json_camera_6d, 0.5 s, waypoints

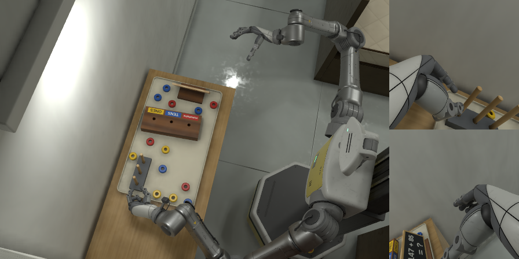R 201 -359 1770, -73 57 37, -51 -82 27, 104, tips 9 -10 133, 25 112 135, 6 113 135, -11 113 131. L -233 245 1652, -21 -57 79, 97 -22 11, 12, tips 15 -31 134, 17 -70 136, 7 -47 81, -11 -43 71. Camera 2517, 2 -37 -93
{"right": {"position": [0.201, -0.359, 1.770], "rotation": [-0.457, -0.012, -0.890, -0.506, -0.819, 0.271], "gripper": 0.104, "thumb": [0.009, -0.010, 0.133], "index": [0.025, 0.112, 0.135], "middle": [0.006, 0.113, 0.135], "ring": [-0.011, 0.113, 0.131]}, "left": {"position": [-0.233, 0.245, 1.652], "rotation": [-0.113, -0.794, -0.598, 0.970, -0.218, 0.106], "gripper": 0.012, "thumb": [0.015, -0.031, 0.134], "index": [0.017, -0.070, 0.136], "middle": [0.007, -0.047, 0.081], "ring": [-0.011, -0.043, 0.071]}}

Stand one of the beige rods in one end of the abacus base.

{"right": {"position": [0.201, -0.359, 1.770], "rotation": [-0.457, -0.012, -0.889, -0.506, -0.819, 0.271], "gripper": 0.104, "thumb": [0.009, -0.010, 0.133], "index": [0.025, 0.112, 0.135], "middle": [0.007, 0.113, 0.135], "ring": [-0.011, 0.113, 0.131]}, "left": {"position": [-0.242, 0.213, 1.678], "rotation": [-0.119, -0.793, -0.597, 0.968, -0.226, 0.108], "gripper": 0.012, "thumb": [0.015, -0.031, 0.134], "index": [0.016, -0.070, 0.135], "middle": [0.007, -0.047, 0.080], "ring": [-0.011, -0.043, 0.071]}}
